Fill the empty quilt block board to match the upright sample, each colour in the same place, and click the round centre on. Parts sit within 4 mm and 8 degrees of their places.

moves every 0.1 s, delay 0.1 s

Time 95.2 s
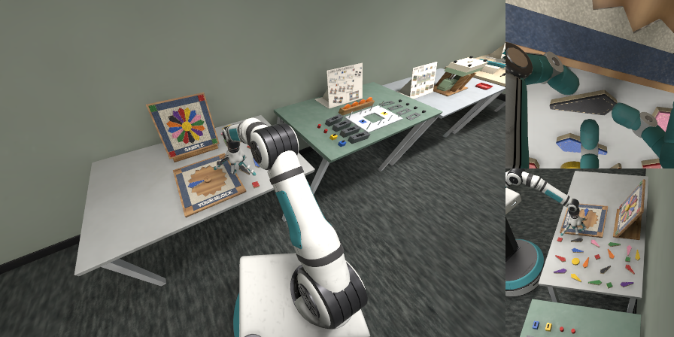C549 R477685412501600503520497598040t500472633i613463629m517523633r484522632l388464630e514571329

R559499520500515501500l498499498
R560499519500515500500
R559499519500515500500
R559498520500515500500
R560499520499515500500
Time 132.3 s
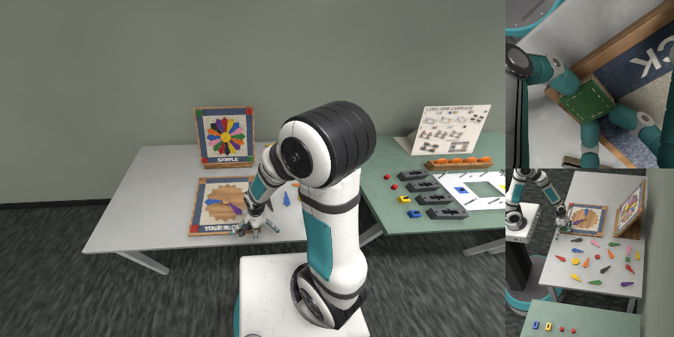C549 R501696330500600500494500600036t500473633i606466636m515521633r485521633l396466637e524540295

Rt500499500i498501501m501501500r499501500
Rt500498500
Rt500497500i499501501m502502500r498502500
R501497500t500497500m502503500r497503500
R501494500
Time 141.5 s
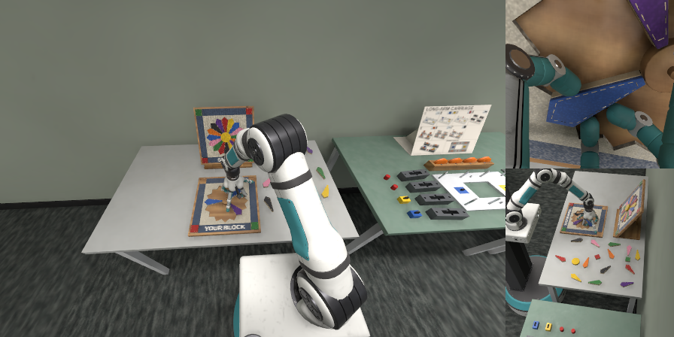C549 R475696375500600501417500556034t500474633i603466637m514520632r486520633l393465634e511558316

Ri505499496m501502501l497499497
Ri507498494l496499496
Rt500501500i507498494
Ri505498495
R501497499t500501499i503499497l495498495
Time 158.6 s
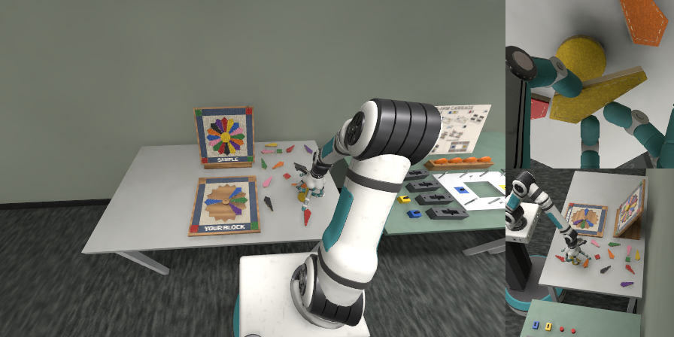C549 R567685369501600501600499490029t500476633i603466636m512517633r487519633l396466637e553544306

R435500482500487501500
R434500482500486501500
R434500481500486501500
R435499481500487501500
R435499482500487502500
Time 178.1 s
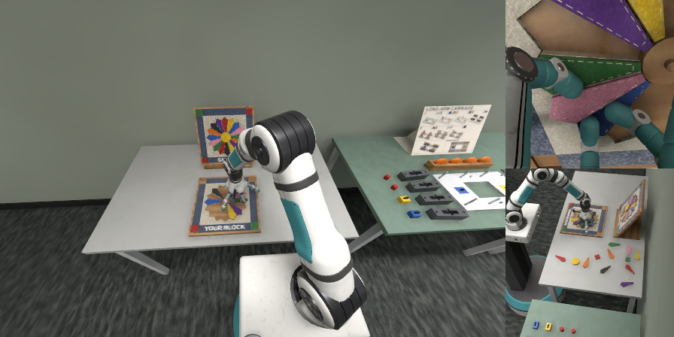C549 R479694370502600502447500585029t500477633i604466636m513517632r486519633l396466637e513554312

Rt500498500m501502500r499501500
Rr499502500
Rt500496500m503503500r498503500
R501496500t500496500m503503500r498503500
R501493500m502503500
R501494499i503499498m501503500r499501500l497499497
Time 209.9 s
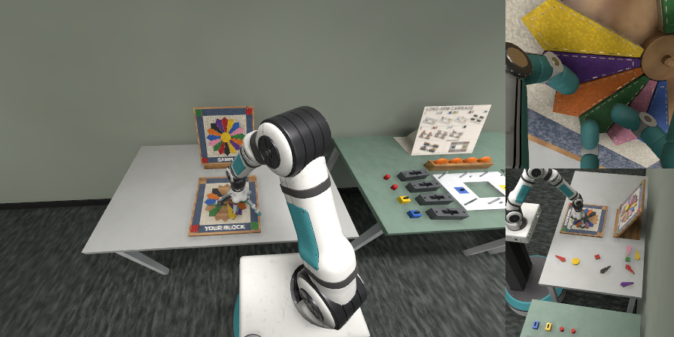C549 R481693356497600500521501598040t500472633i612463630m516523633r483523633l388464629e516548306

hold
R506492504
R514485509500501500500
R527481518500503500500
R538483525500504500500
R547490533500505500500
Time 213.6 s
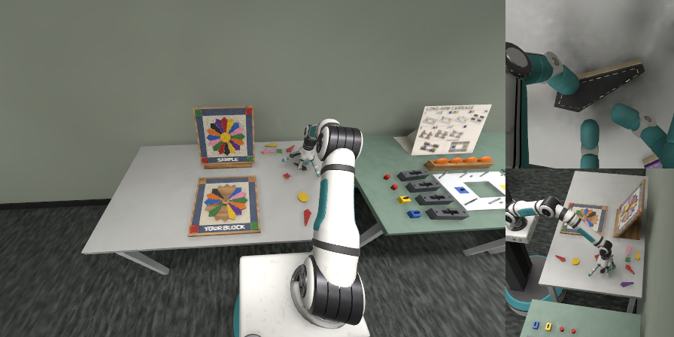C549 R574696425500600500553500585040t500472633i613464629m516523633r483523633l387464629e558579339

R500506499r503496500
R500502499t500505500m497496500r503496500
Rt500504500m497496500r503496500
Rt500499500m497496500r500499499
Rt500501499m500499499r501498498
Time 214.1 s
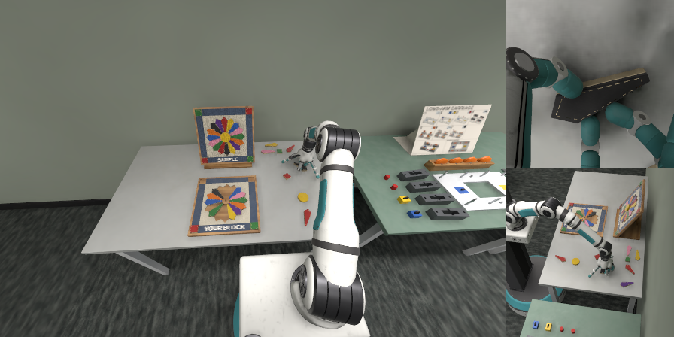C549 R574698425500600500553500585030t500477633i613464629m513518633r487520634l387464629e558581340

Rt500502498i496501503m500499498r501497497l503501503
Rt500503498i494502505r501498499l506502505
R500498499
R500495499m500499500l505501504
R499490499i497501503r501497499l504501503
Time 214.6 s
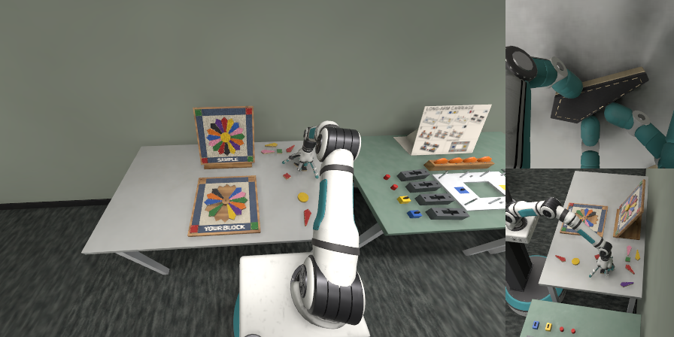C549 R574698425500600500553500585030t500476633i608465633m513518632r487519633l393465634e558581340

R495482495500501500500
R488476489500503500500i497501503
R477473481500505500500
R466475473500508500500
R456484465500510500500i501499499
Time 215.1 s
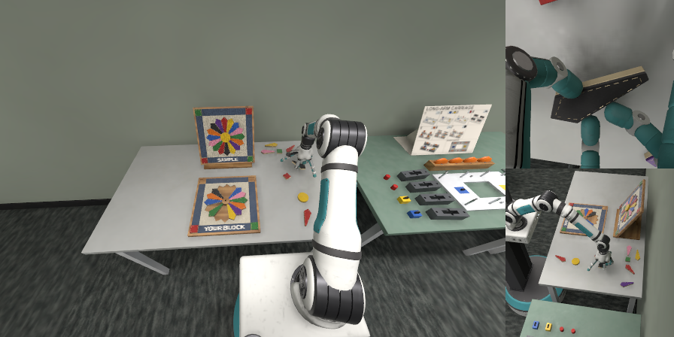C549 R567688419500600500558500582030t500476633i605466636m513518632r487519633l396466636e555572335

R450494461500511501500
R448499459500511501500
R449499460500511501500
R449499459500511501500
R449499459499511501500
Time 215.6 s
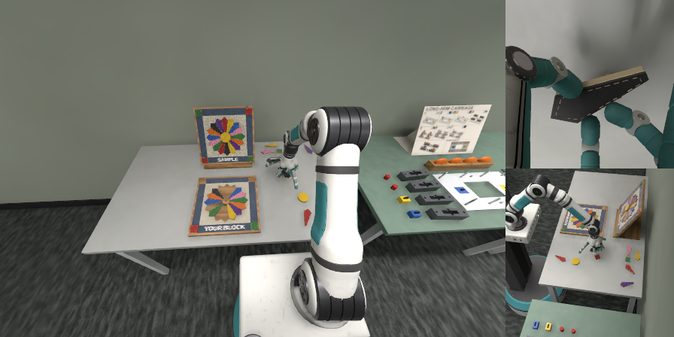C549 R540685399500600501573499568030t500476633i606465635m513518632r487519633l396466636e544556323

R449499460499511500500
R449499461500511500500
R450499460500510501500r500496498
R450499460500510501500
R450499460500511501500
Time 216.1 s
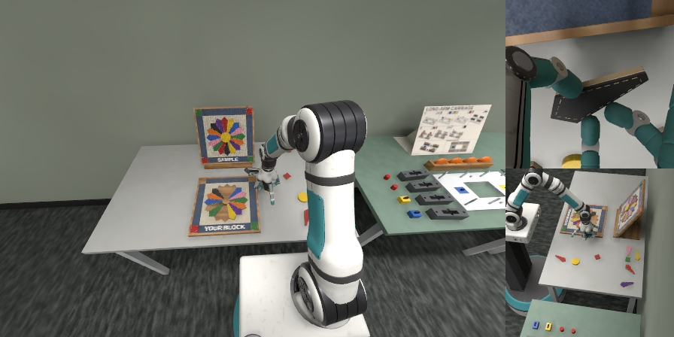C549 R510685376500600501586499551030t500476633i606465635m513518632r487519633l396466636e530546310

R451499460500511501500
R451499461500511501500
R451500461499511501500
R451500461499511501500
R452501461500510501500
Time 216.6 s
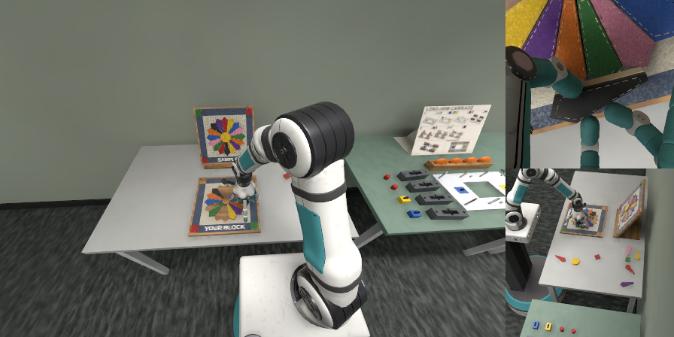C549 R486685357500600501594499534030t500476633i606465635m513518632r486519633l396466636e522544302

R456505465500509502500
R462508470500508502500
R473509479499506501500
R484507487500504501500
R493503494500502501500
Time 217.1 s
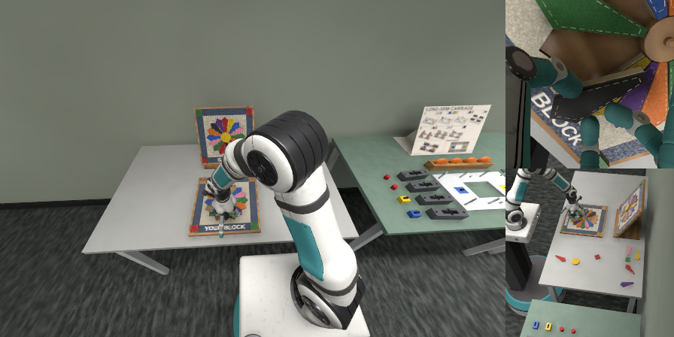C549 R467689341500600502598500520030t500476633i606465635m513518632r486519633l396466636e512545296

hold
hold
hold
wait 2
R502499499
hold
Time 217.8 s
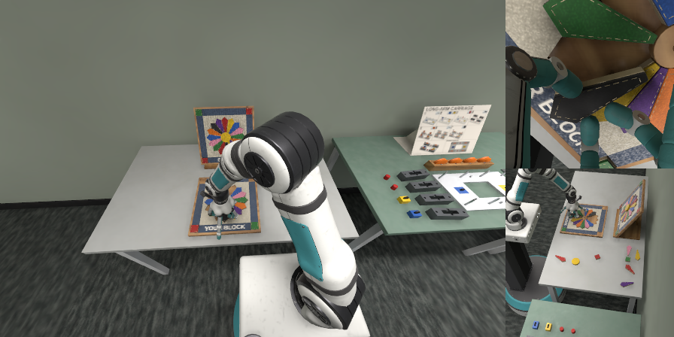C549 R466690341499600502598501519030t500476633i606465635m513518632r486519633l396466636e510545296

hold
hold
R501504500500500499500
R501508501500499498500
R501509503501499498500
R501506505
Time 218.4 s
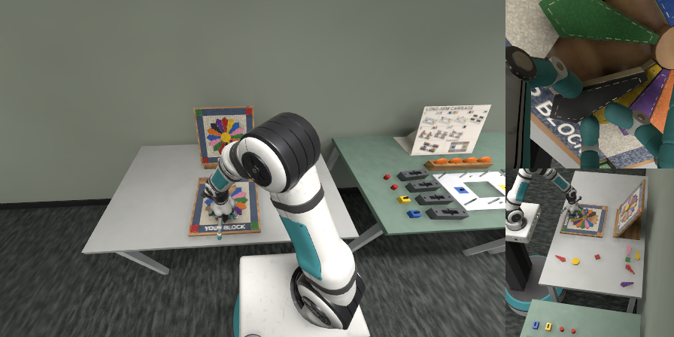C549 R466692341501600502598499519030t500476633i606465635m513518632r486519633l396466636e509547297

R501503507
R500500508
hold
R501500501
Rm499499499r501498499
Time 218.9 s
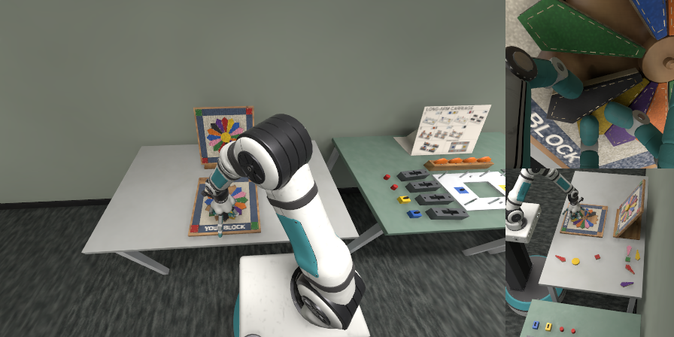C549 R466694344501600502598498520029t500477632i606465635m513517632r486518633l396466636e508549300

R501501499t500502499
Rt500501500m499500500r500499500
R501501499t500499500m501501500r499500500
Rr499501500
Rt500498500m502502501r499501500
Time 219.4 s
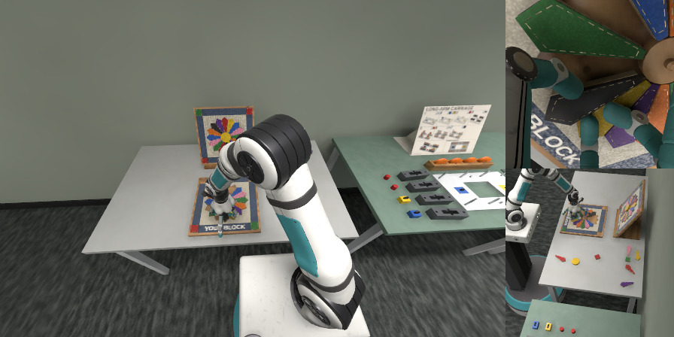C549 R466694344501600503598498520028t500477632i606465635m512516631r486518633l396466636e507549300

Rt500498500r498502500
R501499499t500496500m503504501r497504500
R501496499m504506502r496505501
R501494499m504506501r498503500
R501494499i501500499l498499498
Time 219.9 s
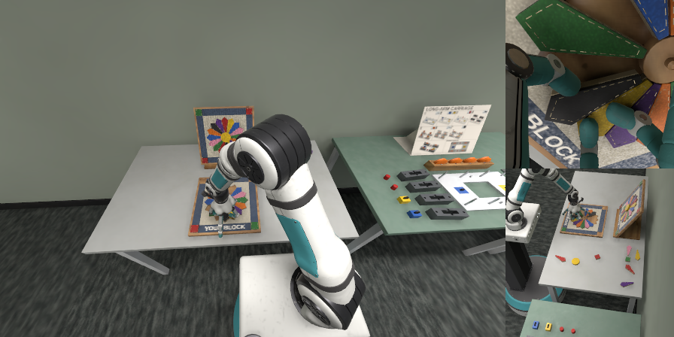C549 R466693344501600503598498520038t500473632i606465635m515521632r483522633l396466636e508548299

R501497499i504499497m501501500l495498496
Ri505499495l493498495
Ri505499496l494498495
R501499499499501500500i504499497l496499497
R501500497497503500500
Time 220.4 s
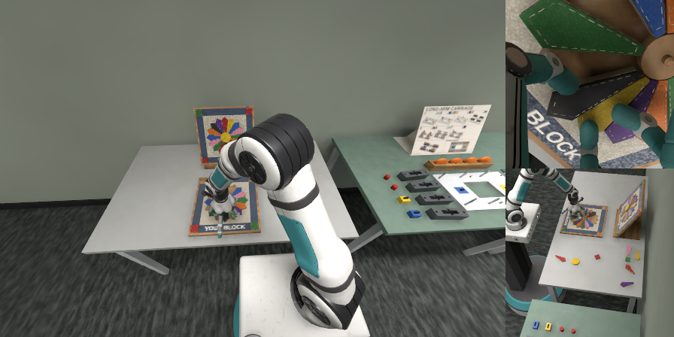C549 R466693344501600502598498520040t500472632i610464631m517523632r483522633l390464631e508548299

R501501496496504500500t500502500m499499500r501499500l498500498
R501502497497503500500t500505500m497496500r503496500
R501503498
Rt500504500m497496500r503496500
Rt500504500m497496500r503496500
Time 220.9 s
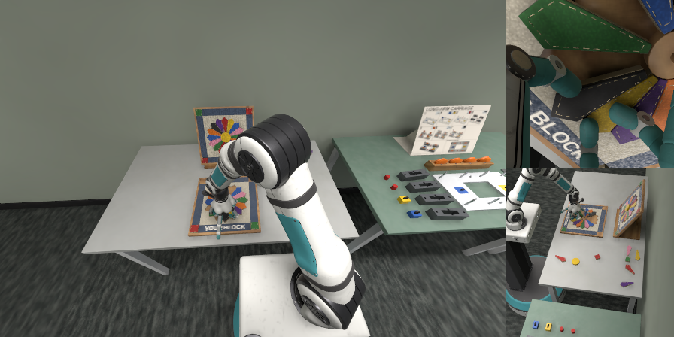C549 R466694343502600498599499515033t500476632i611464631m515520633r485520633l387464629e507549301

Rt500499500m497496500r500500499
Rt500500499m500499500r501499499
Rt500502498i500500499m499499498r501498498l503500503
Ri499500501m500500499l504501504
Ri498501502l505501505
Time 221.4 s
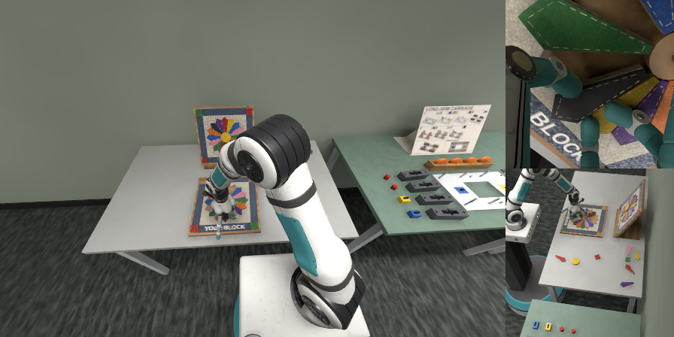C549 R466694343502600498599499515030t500476632i611464631m513517633r486519633l387464629e507549301

Rt500502499
R501499499501500500500i498501502
R501498501503499502500r501497499
R500496502505498503500
R500497502504498502500
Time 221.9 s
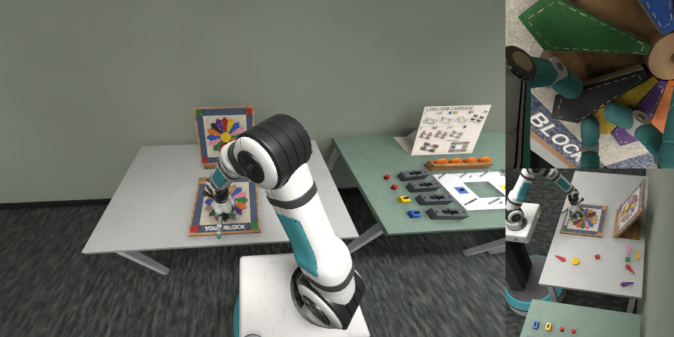C549 R466694343501600500599499516030t500476633i609465633m512518632r486520633l392465634e508549300

R500499500502499501500
R501501499
R501501499r501498499
R501501500t500501500r500499500
Rt500499500r500501500
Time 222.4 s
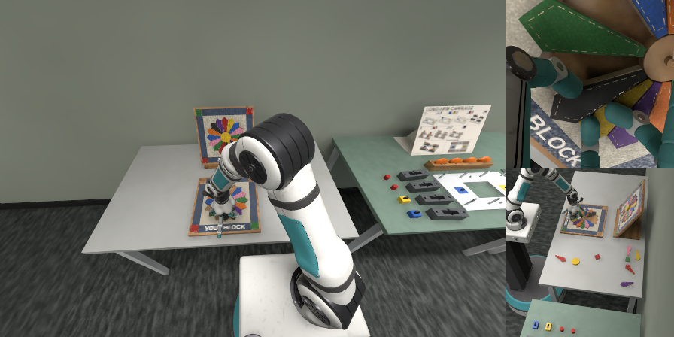C549 R466694344499600504598501518030t500476633i608465633m512518632r487519633l392465634e508548299

R501500499m501501500r499501500
Rt500498500
Rm501502500r499502500
R501499499t500497500m502503500r497504501
R501496499m502503500r496505501
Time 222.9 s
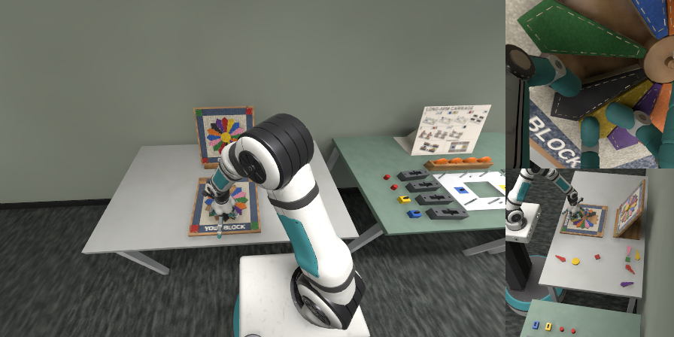C549 R466694344499600504598501518032t500474633i608465633m513519632r486520632l392465634e508548300

R501493499r496505501
Ri501499499m502502500r498502500l498500499
Ri503499497r500499500l497499497
Rl496499497
R501498500i503499497
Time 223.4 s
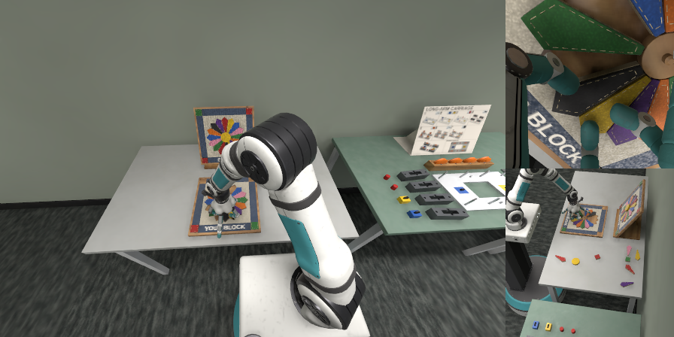C549 R466693344499600504598501518040t500472633i609465633m516522632r483524633l392465633e509547299

R502498500i504499496
R507492499500501500500i504499496l498499498
R516486499500502500500l498499498
R531482499500505500500i502499498
R545483499500508500500
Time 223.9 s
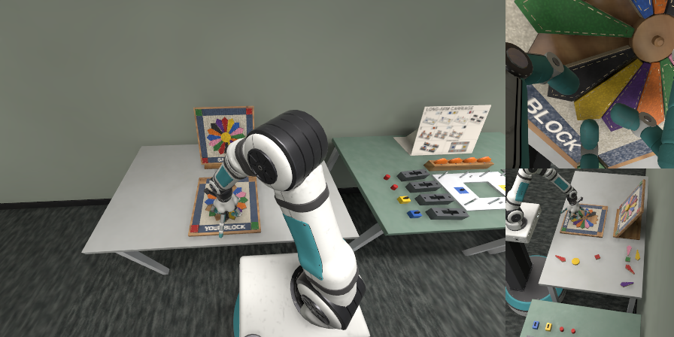C549 R470689344499600504599501515039t500472633i609465633m516522632r483523633l388463630e512545297

R557489499500511500500
R565496499500512500500i504499496
R568499500499512499500
R569499500499512499500
R569500500500513499500
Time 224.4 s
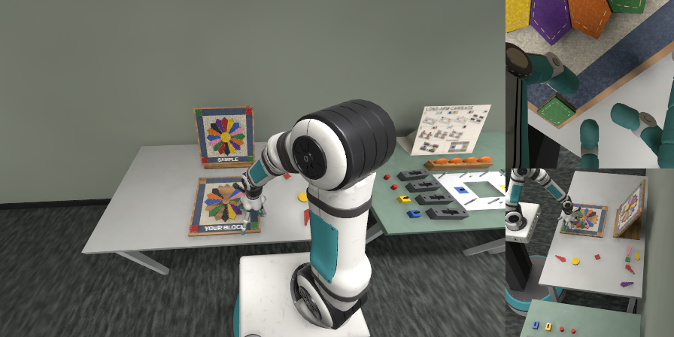C549 R502685344499600503600501495039t500472633i609465633m516522632r483523633l387463629e527538292

R569500499500513499500
R569499499500512499500
R570500499500512499500
R570501499500512498500
R569502498500512498500
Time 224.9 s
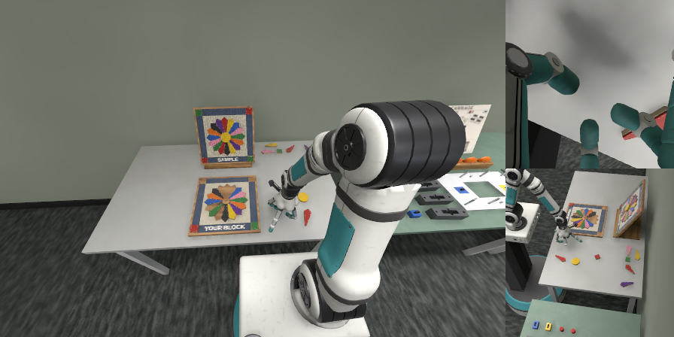C549 R541686345499600503595502470039t500472633i609465633m516522632r483523633l387463629e543536290

R563505497500512499500
R555508497500511499500
R540509498499507498500
R525507498499504498500
R512504499
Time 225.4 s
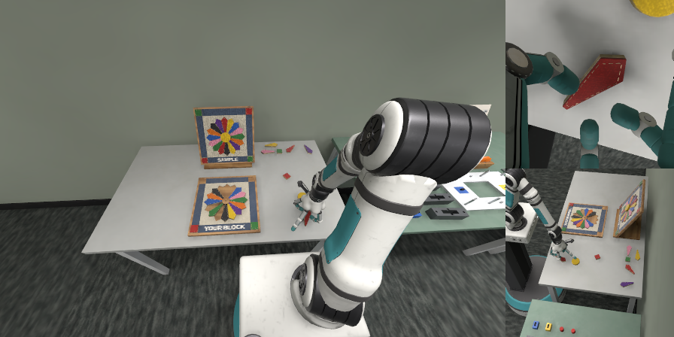C549 R566689343500600502589501455039t500472633i609465633m516522632r483523633l387463629e552538294

hold
R501500500
hold
hold
hold
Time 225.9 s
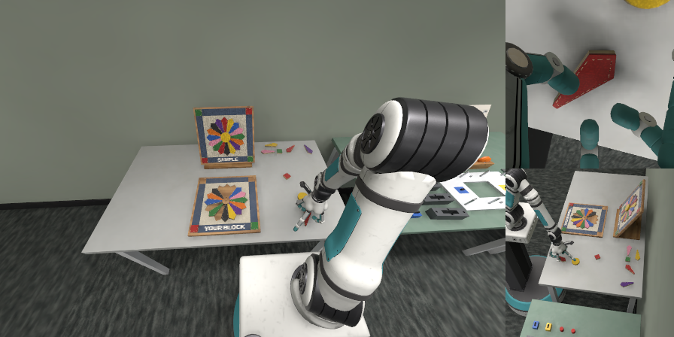C549 R567690343501600502589500455039t500472633i609465633m516522632r483523633l387463629e553538295

R500507500501500500500
R500514500
R500518499
R500516500t500502500m499499500r502498500
R500512500t500505500m497496500r503496500
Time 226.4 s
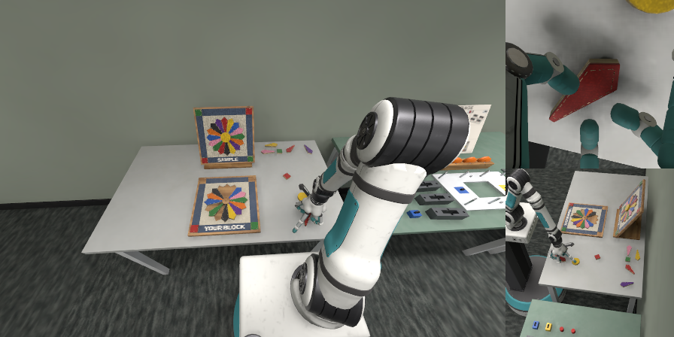C549 R567696343501600502589500455039t500472633i609465633m516522632r483523633l387463629e554540300

R500507499t500505500r503496500
Rt500505500m497496500r503496499
Rt500499500m500499500r503495500
Rr503496500
Rt500502499i503499497m499498499r501499499l501500501
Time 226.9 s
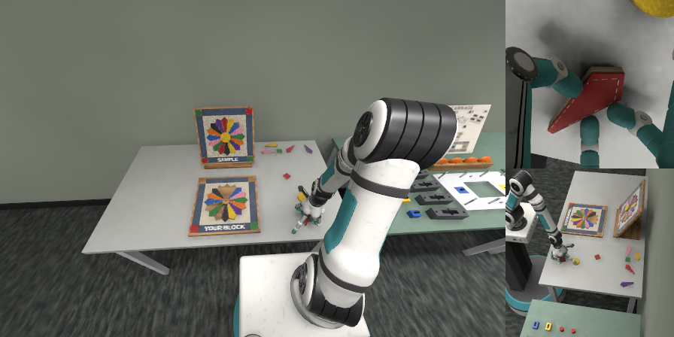C549 R567698344501600503589500455030t500476633i609465632m514519633r487517633l387463629e555542303

Rt500503499i501499499l503501503
Ri500499500m498498499r500500499l504502504
Ri499500501
Rl503501502
R500500499
Ri498501501l501500501
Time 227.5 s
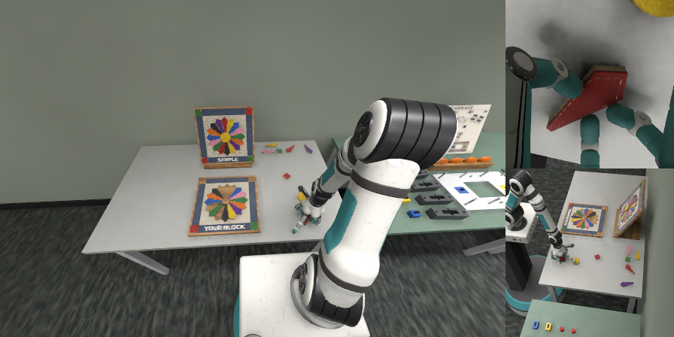C549 R567698344501600503589500455029t500477633i610464632m513519633r488517632l391465633e555542303

Rl504501503
hold
Ri495501504l502501502
Ri496501503m500497499l502501501
R500498499
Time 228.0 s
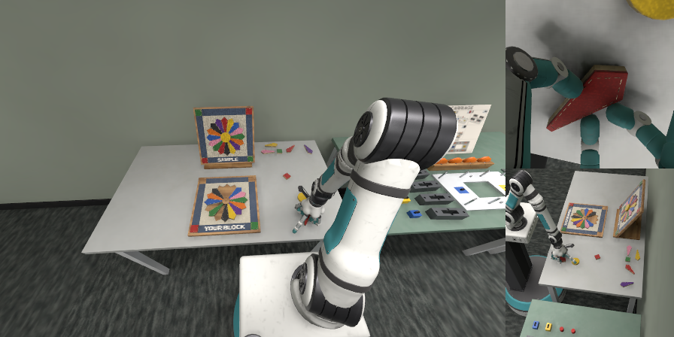C549 R567698344501600503589500455029t500477633i608465633m513519633r488517632l395466636e555542303

R500494499500500500500i496501503l500500499
R498487499500498500500l500499500
R493480500500494500500
R484475501500487500500
R474474501499478500500
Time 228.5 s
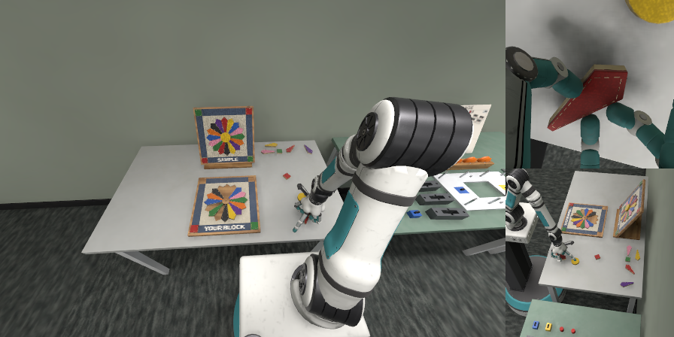C549 R564692344501600503592500460029t500477633i604466636m514519633r488517632l396466636e553539298

R465480501499471499500
R458490502500465499500
R455497501499462500500
R454500500499461500500
R454500500499461500500
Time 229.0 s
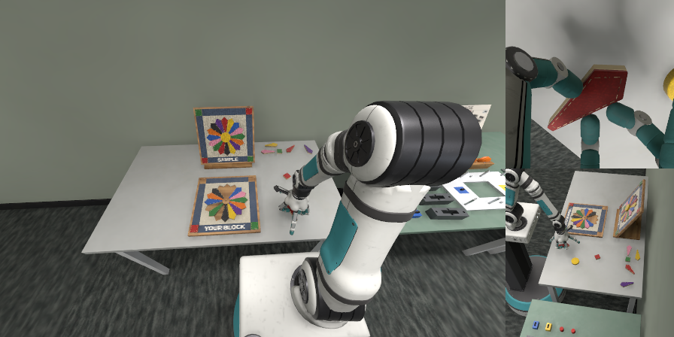C549 R544685344502600502598498519029t500477633i604466636m514519633r488517632l397466637e544536290

R453500500500461500500
R453500499500461500500
R454500499499461500500
R454500499499461501500
R453500498499461501500
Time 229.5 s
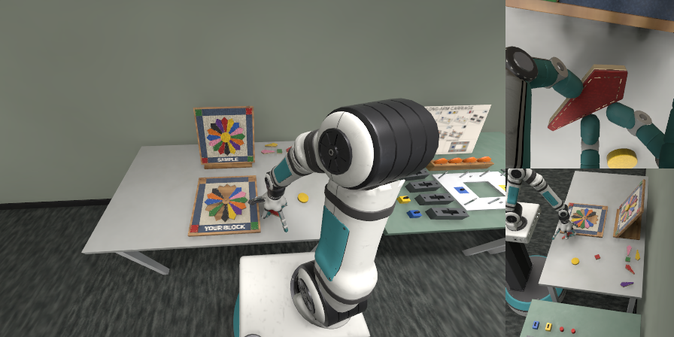C549 R519685344502600502561497579029t500477633i604466636m514519633r488517632l397466637e536536291

R453499498499461500500
R454499498500461500500
R454500498500461501500
R454500498499461501500
R453499498499461500500
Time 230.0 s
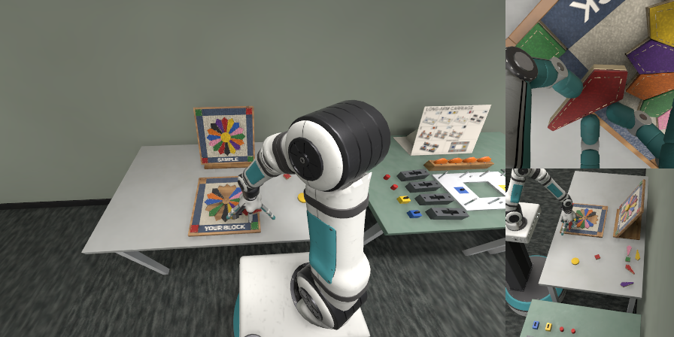C549 R491686343501600502486498599029t500477633i604466636m514519633r488517632l397466637e524539293

R453499499500462500500
R454500499500462500500
R454501498499461500500
R456503499499463500500
R461507499500467500500
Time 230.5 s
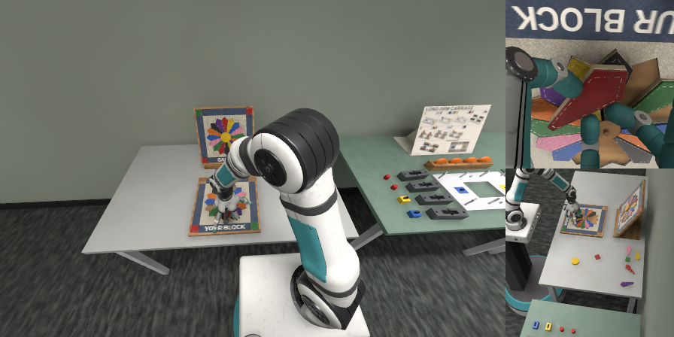C549 R469686342501600502429500570029t500477633i604466636m514519633r488517632l397466637e514543295

R470508499500475501500
R480508499500483501500
R490505500500491501500
hold
hold
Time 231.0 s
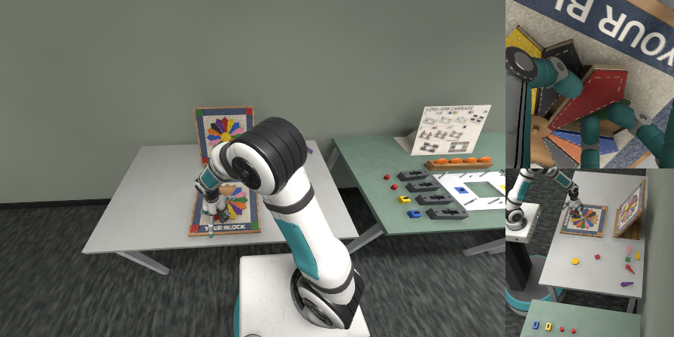C549 R457690342500600502409500542029t500477633i604466636m514519633r488517632l397466637e505549298

hold
R501499499
hold
R501503499
R501507500499501499500
R501507503
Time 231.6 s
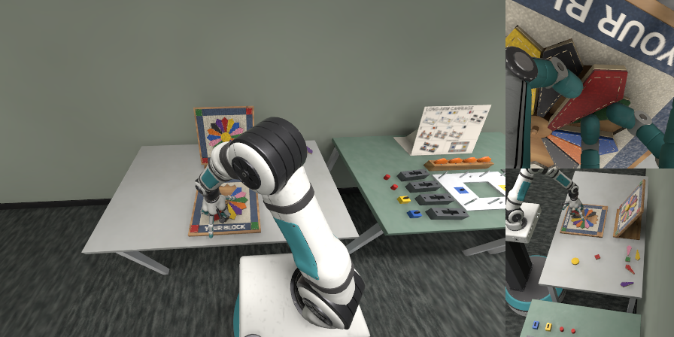C549 R457691342500600502409499542029t500477633i604466636m514519633r488517632l397466637e505549298

R503505505
R504502507
R504500507
R502499504m499497498r500501500l500501500
R501500501
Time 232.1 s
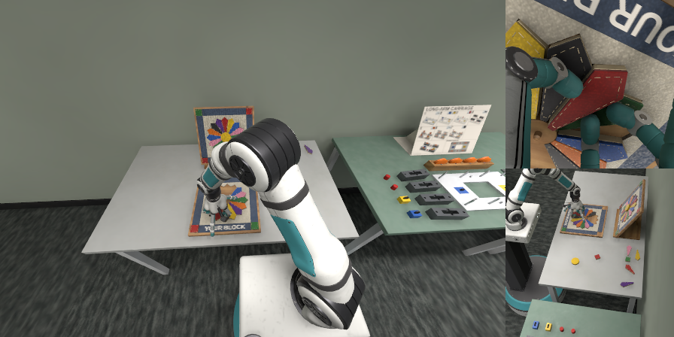C549 R458693345501600501410501543029t500477633i604466636m514519633r488517632l397466637e504551301

hold
R501501499m500498499r500499499
R501501499t500501500m500499500r500499500
R501501499t500499500m500501500r499500500
Rm501501500
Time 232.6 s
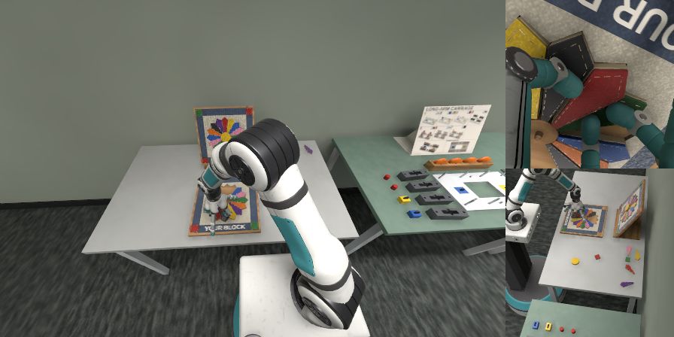C549 R458694346501600501410501543029t500477633i604466636m514518633r488518632l396466636e504552301

Rt500498500r499501500
Rt500498500m501502500r499502500l501500501
R501499499t500496500m502503500r498503500
R501496499t500496500m503504500r498504500
R501494499m502503500
